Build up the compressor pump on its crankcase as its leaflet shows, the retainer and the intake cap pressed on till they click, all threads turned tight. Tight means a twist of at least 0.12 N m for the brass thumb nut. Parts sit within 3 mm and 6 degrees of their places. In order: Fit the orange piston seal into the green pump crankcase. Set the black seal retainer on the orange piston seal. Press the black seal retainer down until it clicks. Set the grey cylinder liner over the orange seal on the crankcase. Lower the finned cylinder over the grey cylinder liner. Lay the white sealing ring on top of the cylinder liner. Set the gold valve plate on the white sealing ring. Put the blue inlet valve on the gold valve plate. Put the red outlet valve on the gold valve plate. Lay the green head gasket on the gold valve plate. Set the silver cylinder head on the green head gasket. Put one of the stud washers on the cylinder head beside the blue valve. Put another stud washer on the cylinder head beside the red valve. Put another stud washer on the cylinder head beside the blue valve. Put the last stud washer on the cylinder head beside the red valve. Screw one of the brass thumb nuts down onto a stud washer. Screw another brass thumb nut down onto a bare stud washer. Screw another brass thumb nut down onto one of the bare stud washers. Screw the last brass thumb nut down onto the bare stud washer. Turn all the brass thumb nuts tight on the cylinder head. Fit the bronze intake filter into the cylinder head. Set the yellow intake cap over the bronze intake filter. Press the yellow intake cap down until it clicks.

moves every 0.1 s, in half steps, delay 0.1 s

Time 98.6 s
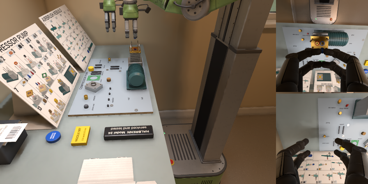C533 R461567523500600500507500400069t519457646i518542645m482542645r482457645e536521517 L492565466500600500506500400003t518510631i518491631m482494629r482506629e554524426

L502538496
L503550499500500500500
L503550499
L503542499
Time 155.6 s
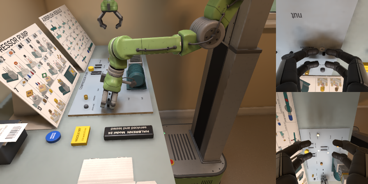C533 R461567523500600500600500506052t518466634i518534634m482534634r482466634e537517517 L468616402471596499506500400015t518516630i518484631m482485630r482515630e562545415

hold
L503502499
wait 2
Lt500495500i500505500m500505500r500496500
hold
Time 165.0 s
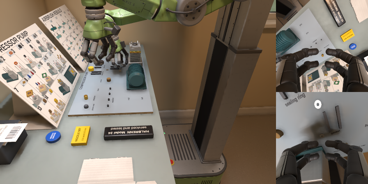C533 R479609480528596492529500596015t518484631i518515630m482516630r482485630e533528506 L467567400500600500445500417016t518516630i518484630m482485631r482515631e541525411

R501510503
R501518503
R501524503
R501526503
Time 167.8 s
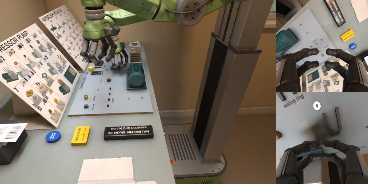C533 R478605480527596491529500596008t518488631i518512631m482506630r482494630e534527506 L467567400500600500445500417016t518516630i518484630m482485631r482515631e541525411

R504380502m500498499r500502499
R504376500501502498500i500495497
R509378495t500504498i500494497m500497498r500503498
R527388483m500496498
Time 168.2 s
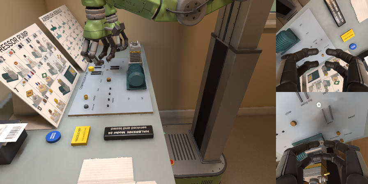C533 R479580480527596491530500595008t518488631i518512631m482507630r482494629e537518507 L467567400500600500445500417016t518516630i518484630m482485631r482515631e541525411

R549402466501502498500e531466498
R575432449e546494498
R591464438e552514500 Le498492499
R596486436499502497500
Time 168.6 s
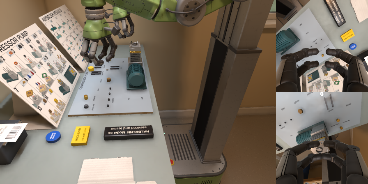C533 R493566471526596491531500595008t518488631i518512631m482506629r482494629e546516507 L467567400500600500444500417016t518516630i518484630m482485631r482515631e541524412

R585494440
R563500457
R539500473
R520500489i500495497m500498499r500503499
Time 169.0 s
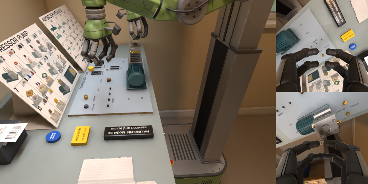C533 R506565461527596491532500595008t518488631i518512631m482506629r482494629e553519508 L467567400500600500445500417016t518516630i518484630m482485631r482515631e541524412

Rt500503499i500496498m500499500r500501500
hold
hold
Rt500503498
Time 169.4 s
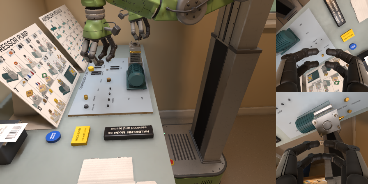C533 R507565461527596491532500595008t518488631i518512631m482507630r482493630e554519508 L467567400500600500445500417016t518516630i518484630m482485631r482515631e541524412

hold
R502500501
hold
hold
hold
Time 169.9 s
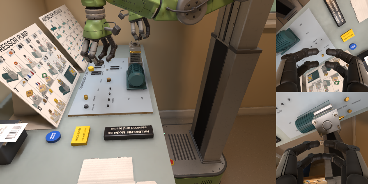C533 R507565461527596491532500595008t518488631i518512631m482507630r482493630e554519508 L467567400500600500445500417016t518516630i518484630m482485631r482515631e541524412

R497510501499500502500
R495522502498500504500
R495528502
R499528502
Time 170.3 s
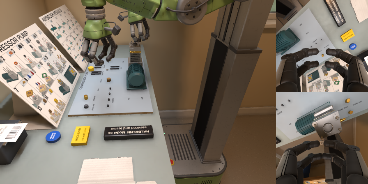C533 R506569461526596490532501595008t518488631i518512631m482507630r482493630e554522508 L467567400500600500445500417016t518516630i518484630m482485631r482515631e541524412

R502526501e502510501
R504522502e504504502
Re502502501
R502504501
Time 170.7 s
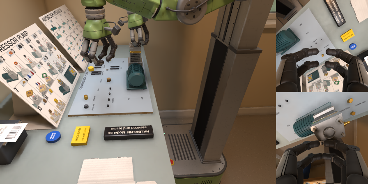C533 R506573461526596490532501595008t518488631i518512631m482507630r482493630e554523508 L467567400500600500445500417016t518516630i518484630m482485631r482515631e541524412

R502500501
hold
Rt500502498i500497498
Rt500501500i500499500m500499500r500501500
R502498501t500499500i500501500m500501500r500499500
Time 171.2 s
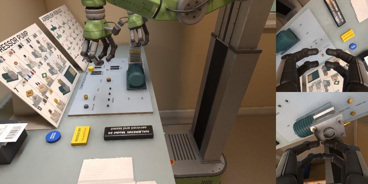C533 R506573461526596490532501595008t518488631i518512631m482507630r482493630e554524508 L467567400500600500445500417016t518516630i518484630m482485631r482515631e541524412

Ri500502500m500502500r500498500
Rt500497500i500503500m500502500r500498500
Rt500496500i500504500m500507500r500493500
Rt500498500i500502500m500507500
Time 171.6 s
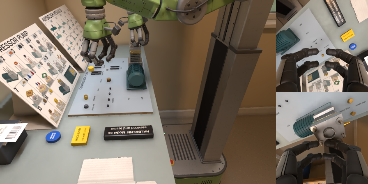C533 R506573461526596490532501595013t518485631i518514631m482509630r482490630e554524508 L467567400500600500445500417016t518516630i518484630m482485631r482515631e541524412

hold
R502496501r500497501
R502484501
R496472505502506501500
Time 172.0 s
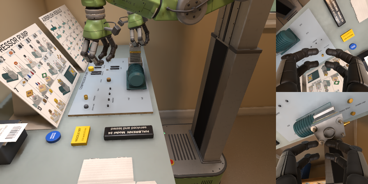C533 R506572461526596490532501595015t518485631i518515631m482515630r482485631e554523508 L467567400500600500445500417016t518516630i518484630m482485631r482515631e541524412

R470466520511526500500
R441468538522546500500
R416482552527566503500
R404500560533578505500
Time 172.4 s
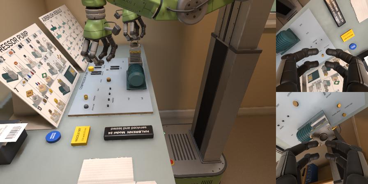C533 R494566468523597495559491580015t518485631i518515631m482515630r482485631e547518506 L467567400500600500445500417016t518516630i518484630m482485631r482515631e541524412

R401524561534586507500e441500486
R406544559535588510500e444500490
R418568551533588514500
R427584546532586517500
